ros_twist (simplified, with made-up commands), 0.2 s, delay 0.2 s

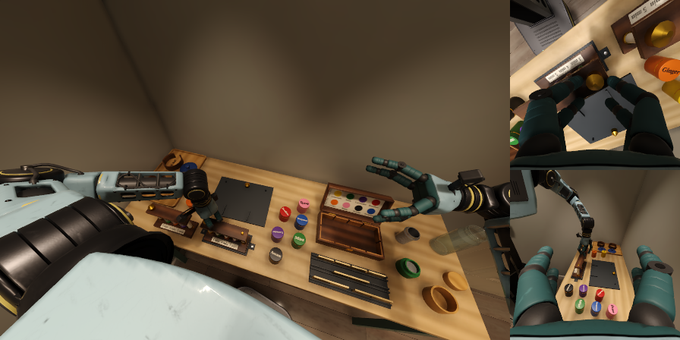R 446 -112 410, -26 96 -12, 95 28 15, 112, tips 19 -66 131, 19 66 131, -19 66 131, -19 -66 131. L 283 315 125, -1 2 -100, 35 94 2, 32, tips 19 24 131, 19 -24 131, -19 -24 132, -19 24 131. Base. Camera 120 36 747, 56 30 -78, 47 -88 0

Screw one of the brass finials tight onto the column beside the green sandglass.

right_twist: {linear: {x: 0.000, y: 0.000, z: 0.000}, angular: {x: 0.00, y: 0.00, z: 0.00}}
right_gripper: {position: 0.112}
right_thumb: {thumb_x: 0.000, thumb_y: 0.000, thumb_z: 0.000}
right_index: {index_x: 0.000, index_y: 0.000, index_z: 0.000}
right_middle: {middle_x: 0.000, middle_y: 0.000, middle_z: 0.000}
right_ring: {ring_x: 0.000, ring_y: 0.000, ring_z: 0.000}
left_twist: {linear: {x: 0.000, y: 0.000, z: 0.000}, angular: {x: 0.00, y: 0.00, z: 0.00}}
left_gripper: {position: 0.022}
left_thumb: {thumb_x: 0.000, thumb_y: -0.023, thumb_z: 0.000}
left_index: {index_x: 0.000, index_y: 0.028, index_z: 0.000}
left_middle: {middle_x: 0.000, middle_y: 0.028, middle_z: 0.002}
left_ring: {ring_x: 0.000, ring_y: -0.026, ring_z: 0.000}
cmd_vel: {linear: {x: 0.000, y: 0.000}, angular: {z: 0.00}}
